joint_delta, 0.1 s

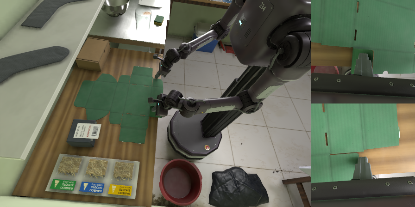R joints -3 18 -35 96 3 -66 39, 450 -117 16, 38 -2 -93, -6 -100 0, 0. L joints -9 -3 9 100 -40 -67 30, 467 171 59, 36 -23 -91, -5 -97 22, 0. Torso joints 878. Base. Camera 527 607 824, -8 -53 -85, -100 -1 10

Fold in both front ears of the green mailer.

R500499502499498500500501 L490547413468599550493500 B500500500
